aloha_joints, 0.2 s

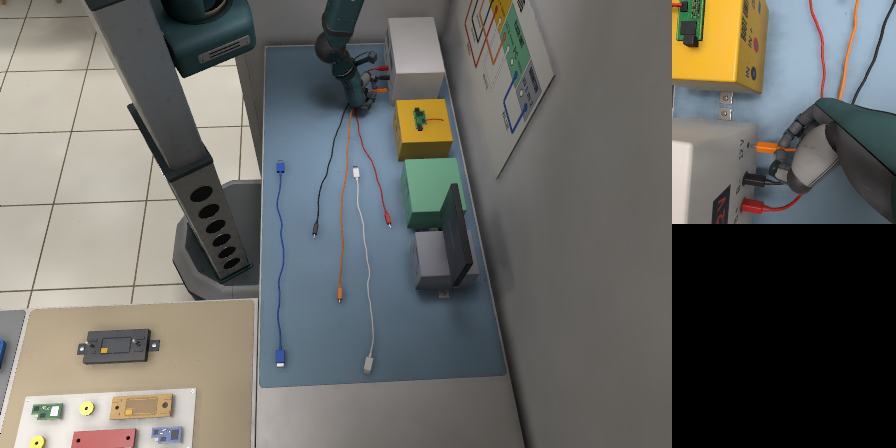R joints 18 72 124 -41 137, 451 -117 34, 84 15 -53, -42 -43 -80, 0, tips 18 34 107, 19 54 109, 6 45 62. Torso joints 847. Base. Camera -171 -873 1076, 26 39 -88, 85 -53 1
[0.319, 1.252, 2.161, -0.722, 2.396, 0.00, 0.018, 0.034, 0.107, 0.019, 0.054, 0.109, 0.006, 0.045, 0.062, 0.847, 0.000, 0.000, 0.000]

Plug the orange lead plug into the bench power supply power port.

[0.320, 1.242, 2.145, -0.685, 2.414, 0.00, 0.019, 0.044, 0.102, 0.021, 0.045, 0.103, 0.006, 0.045, 0.062, 0.847, 0.000, 0.000, 0.000]
